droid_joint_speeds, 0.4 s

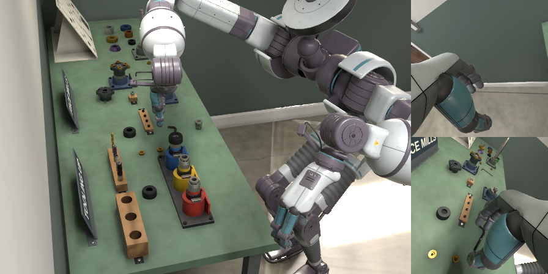R joints 155 32 -115 107 -67 112 1, 648 -166 954, -1 1 -100, -42 -91 -1, 61, tips 22 17 153, 34 98 155, 9 99 154. L joints 142 86 -84 114 73 -83 44, 661 531 1035, 0 1 -100, -95 -31 0, 62, tips 21 -17 154, 34 -99 155, 9 -99 155. Torso joints 278. Camera 1293 1104 1851, -45 -69 -57, -85 53 4

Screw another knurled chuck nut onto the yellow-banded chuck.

[0.04, 0.45, -0.15, 0.39, -1.16, -0.38, -1.62, 0.49, 0.000, 0.000, 0.000, 0.000, 0.000, 0.000, 0.000, 0.000, 0.000, 0.00, 0.00, 0.00, 0.00, 0.00, 0.00, 0.00, 0.48, 0.000, 0.000, 0.000, 0.000, 0.000, 0.000, 0.000, 0.000, 0.000, -0.002]
